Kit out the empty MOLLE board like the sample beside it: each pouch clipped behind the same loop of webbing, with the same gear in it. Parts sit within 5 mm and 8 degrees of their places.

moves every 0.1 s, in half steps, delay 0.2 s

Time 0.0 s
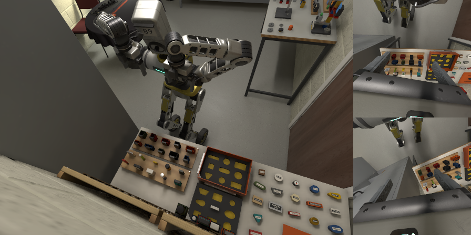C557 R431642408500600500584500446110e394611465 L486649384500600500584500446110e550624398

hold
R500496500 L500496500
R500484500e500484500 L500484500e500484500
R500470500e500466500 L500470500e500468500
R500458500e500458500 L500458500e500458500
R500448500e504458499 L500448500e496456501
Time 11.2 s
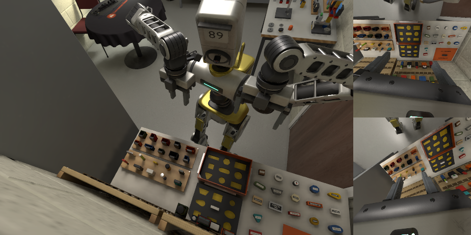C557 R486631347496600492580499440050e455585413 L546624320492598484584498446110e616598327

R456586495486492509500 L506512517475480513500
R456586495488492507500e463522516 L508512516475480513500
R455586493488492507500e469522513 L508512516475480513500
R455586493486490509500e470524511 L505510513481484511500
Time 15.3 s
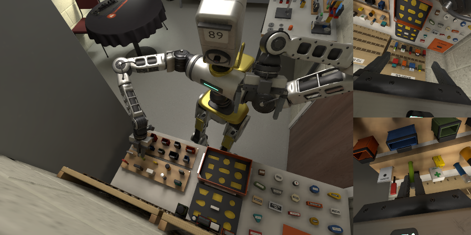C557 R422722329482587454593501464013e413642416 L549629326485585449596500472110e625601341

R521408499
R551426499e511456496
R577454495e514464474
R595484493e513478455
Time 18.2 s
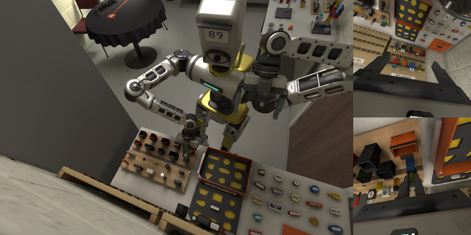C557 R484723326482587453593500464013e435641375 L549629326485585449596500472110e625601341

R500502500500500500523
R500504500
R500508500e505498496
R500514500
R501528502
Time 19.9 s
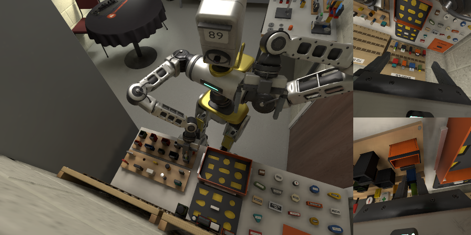C557 R484731326482587453593500464022e436646374 L549629326485585449596500472110e625601341

R491444499
R476426494
R457426488
R434440483
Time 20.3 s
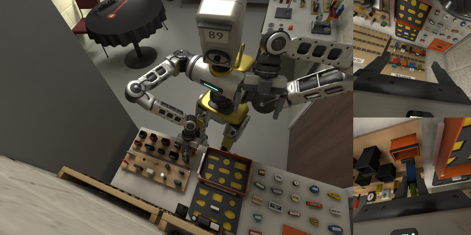C557 R483724326482587453593500464022e435641375 L549629326485585449596500472110e625601341

R418458479
R410476475
R406486477
R406492477
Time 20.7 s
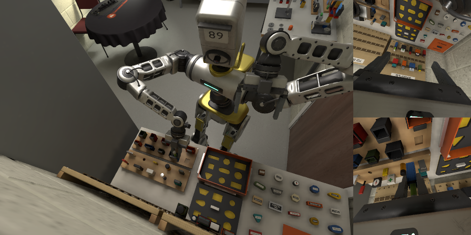C557 R470711322482587453593500464022e428631387 L549629326485585449596500472110e625601341

R406494475
R404494475e484502531
R404494477e488500526
R406492477
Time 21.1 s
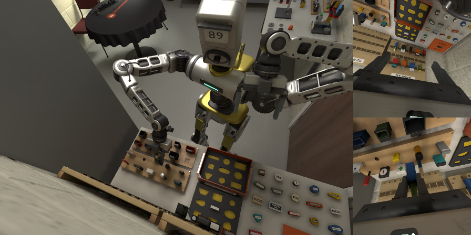C557 R449708317482587453593500464022e422631397 L549629326485585449596500472110e625601341

R406494477
R406494477
R406494475
R407496472
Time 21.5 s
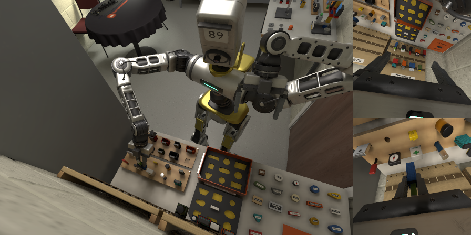C557 R427707312482587453593500464022e419632402 L549629326485585449596500472110e625601341

R410500464
R416506456
R427512452
R447518453
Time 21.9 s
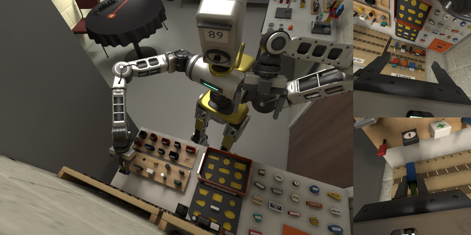C557 R407706305482587453593499464022e419638400 L549629326485585449596500472110e625601341

R469516462
R489508481
R498502494
hold
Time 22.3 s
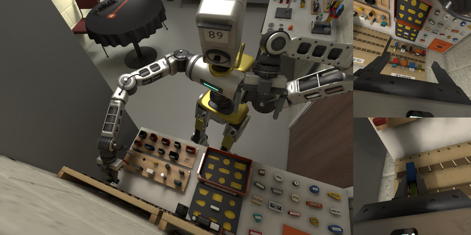C557 R394709296482587453593499464022e423647389 L549629326485585449596500472110e625601341

R502500499
R501500496
R498502488
R496508484
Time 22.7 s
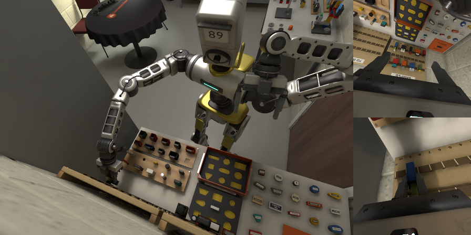C557 R394710295482587453593500464022e424647388 L549629326485585449596500472110e625601341

R497518491
R499528496
R499544498
R500546500
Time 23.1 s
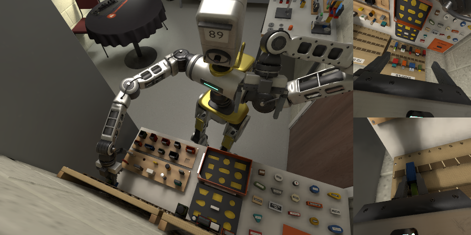C557 R394711293482587454593500464022e425649386 L549629327485585449596500472110e625601341

R501538502
R501526502
R500512500
hold
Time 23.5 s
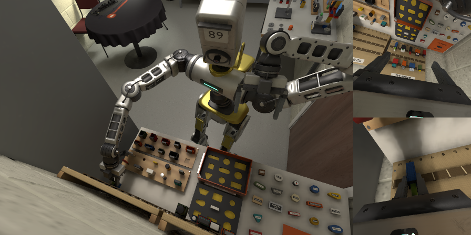C557 R394720293482587453593500464022e426654385 L549629326485585449596500472110e625601341

hold
R500502500502500499514
R501500502
R504494511
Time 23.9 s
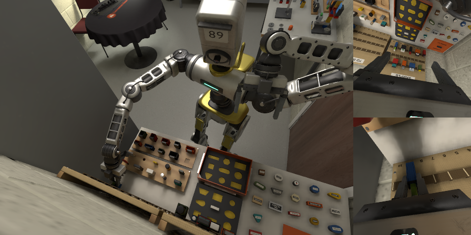C557 R394721293482586453593500464022e426654385 L549629326485585449596500472110e625601341

R509484524
R511474543e471456549 Le500500500
R517470560
R518468574506500498500
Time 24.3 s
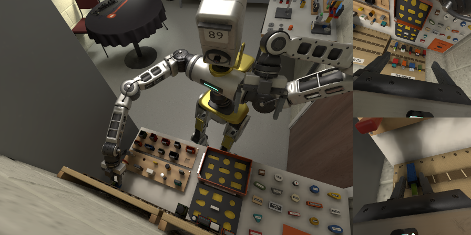C557 R395719296482587453593500464036e424652388 L549629326485585449596500472110e625601341

R517472581513500495503
R511490583515500495500
R506514576514500493500
R503542554514500493500
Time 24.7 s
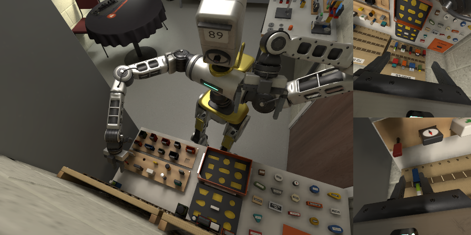C557 R398713311483589457593500464039e417641403 L549629326485585449596500472110e625601341

R501556527515500495500
R500550511
R501532504
R501514502
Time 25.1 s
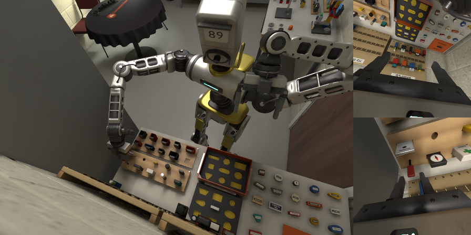C557 R399720323487593467593500464039e415643408 L549629326485585449596500472110e625601341

R500504500
hold
hold
R500500500500500500474
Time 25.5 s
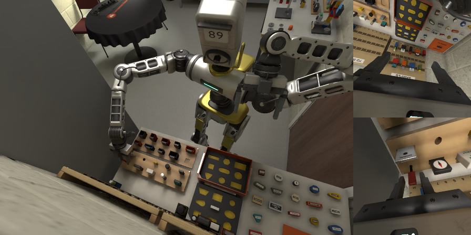C557 R399725324487594468593500464039e415645407 L549629326485585449596500472110e625601341

hold
hold
hold
R500494500
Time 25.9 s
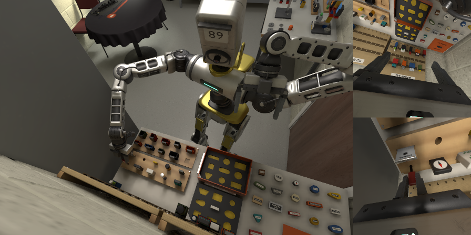C557 R399725324487594468593500464019e415645407 L549629326485585449596500472110e625601341

R500472500
R500444500e501468508
R502416499e502456512
R510404503e502456518
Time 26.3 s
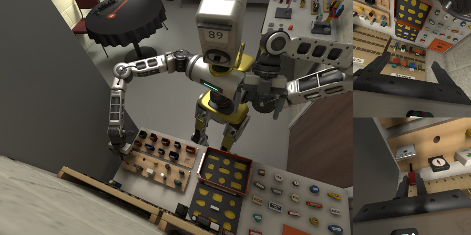C557 R399720324487594468593500464019e415644408 L549629326485585449596500472110e625601341

R536416512e503456525
R566440523e504458528
R587470530502500499500e503468526
R597496533e503478520
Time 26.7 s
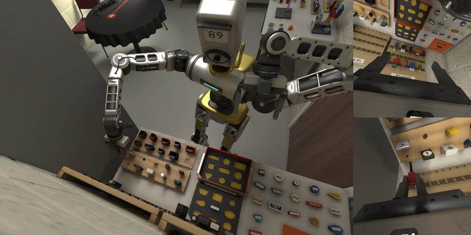C557 R405702325487594468593501464019e416634412 L549629326485585449596500472110e625601341

R601508533e504482511
R601510533e504484505
R601508533e505484496
R601508533e508484487
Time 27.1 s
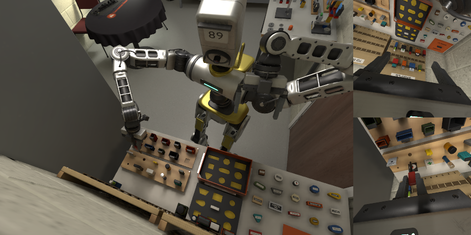C557 R427700333487594468593501464019e416628417 L549629326485585449596500472110e625601341

R601510533e510484479
R601510533e511484471
R601508533e517484458
R597510533e519486448
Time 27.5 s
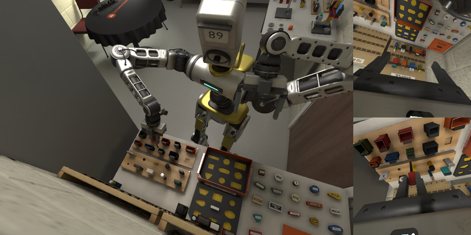C557 R449702340487594468593501464019e418624414 L549629326485585449596500472110e625601341

R582512526e519494448
R560514519e516498456
R531510510499500498500
hold
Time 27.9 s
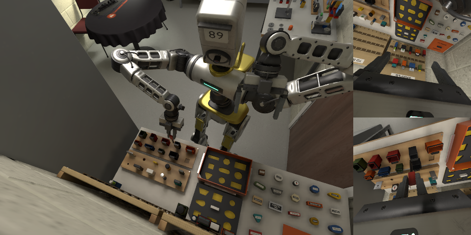C557 R469705347487594468593501464019e423622403 L549629326485585449596500472110e625601341

R501500502
hold
R500502500
R499512498
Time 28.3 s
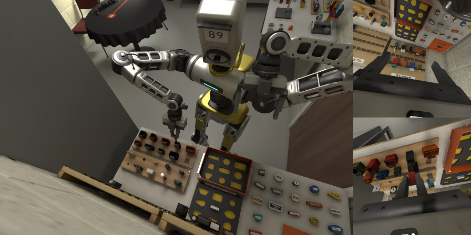C557 R471706348488594468593500464019e424622400 L549629326485585449596500472110e625601341

R500524500
R500538500
R500552500
R500558500
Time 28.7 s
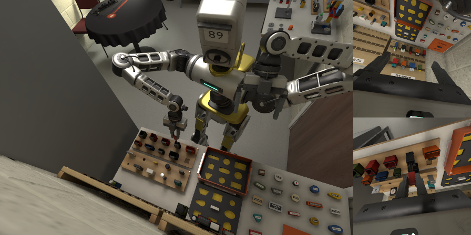C557 R471709348488594468593500464019e423624399 L549629326485585449596500472110e625601341

R500554500
R501538502
R501522502
hold
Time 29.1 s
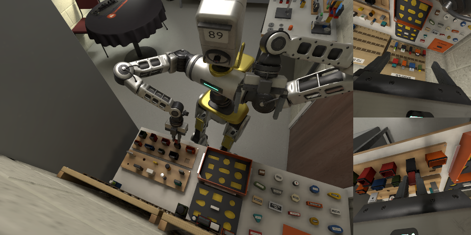C557 R471721348488594468593500464019e423632394 L549629326485585449596500472110e625601341

R500502500
hold
hold
R500502500498500501523
R500504500
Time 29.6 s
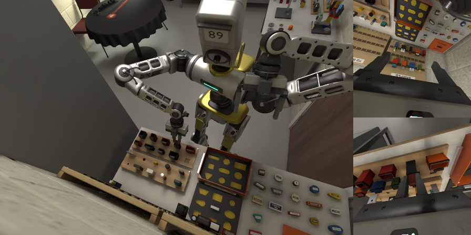C557 R471723348488594468593500464019e423635393 L549629326485585449596500472110e625601341

R500506500496500501500
R500510500492500503500
R501518502489500506500
R500526500486500507500
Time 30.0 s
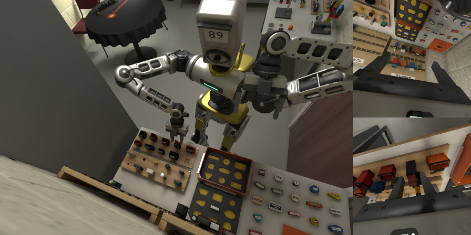C557 R471724348487593466593500464042e423636393 L549629326485585449596500472110e625601341

R500526500483500506500
R501522502485500505500e501532491
R501512502491500503500e502514493
hold
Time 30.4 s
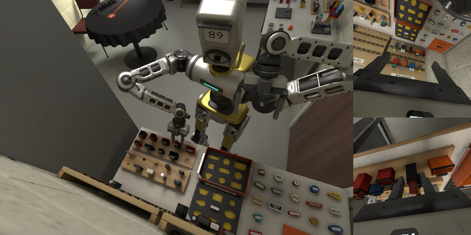C557 R471730348482588456593500464042e422643391 L549629326485585449596500472110e625601341

hold
hold
R500500500500500500480
hold
hold
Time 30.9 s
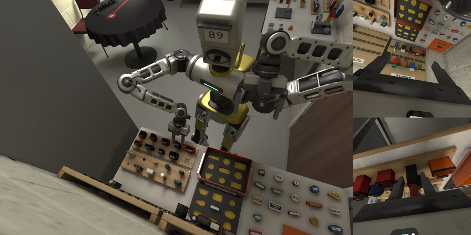C557 R472730348482587453593500464042e423645390 L549629326485585449596500472110e625601341

hold
R500488500
R499464498
R494440489
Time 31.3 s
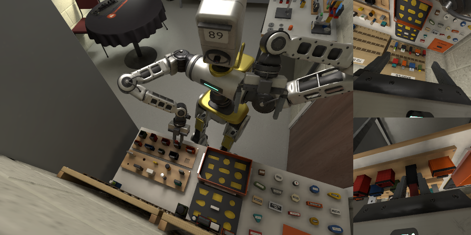C557 R472730348482586453593500464028e423645390 L549629326485585449596500472110e625601341

R483424472
R470428453
R457448435
R450468420
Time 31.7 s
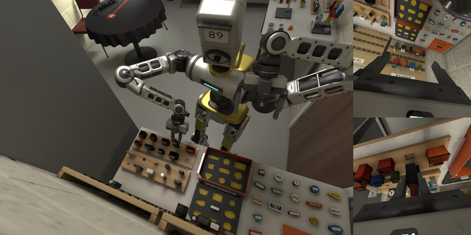C557 R470718345482586453593500464028e422634394 L549629326485585449596500472110e625601341

R448484415
R446494415e509496484
R444498416e513500476
R446500415
